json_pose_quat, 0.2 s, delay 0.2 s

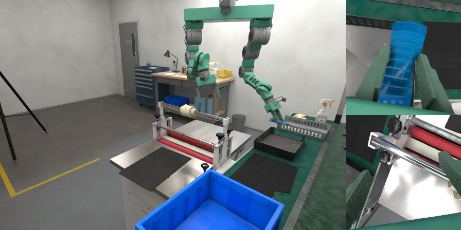R 456 -29 1132, 18 28 -94, 24 -94 -23, 104. L 275 417 966, 34 49 -80, 82 -57 0, 39. Base. Camera 1622 108 1434, -90 -28 -33, -30 95 0
{"right": {"position": [0.456, -0.029, 1.132], "rotation": [0.129, -0.980, -0.109, -0.105], "gripper": 0.104}, "left": {"position": [0.275, 0.417, 0.966], "rotation": [0.146, -0.840, -0.440, -0.282], "gripper": 0.039}, "base": [0.000, 0.000, 0.000]}

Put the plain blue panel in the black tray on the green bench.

{"left": {"position": [0.208, 0.461, 0.899], "rotation": [0.165, -0.809, -0.492, -0.275]}}
